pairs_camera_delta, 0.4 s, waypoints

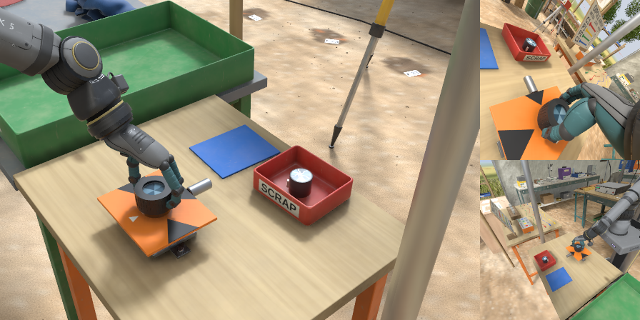R -125 47 820, 0 79 61, 88 29 -37, 49, tips 13 8 105, 18 69 106, 4 70 105. Base. Camera 616, 1 -79 -61

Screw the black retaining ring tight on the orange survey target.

position x=+0 y=+0 z=-1 rotation rx=-0.3 ry=+47.5 rz=+36.6 grip=-15 thumb thumb_x=+2 thumb_y=+26 thumb_z=-5 index index_x=-1 index_y=-13 index_z=-2 middle middle_x=+0 middle_y=-9 middle_z=-2 | base forward=+0 left=+0 turn_left=+0.0
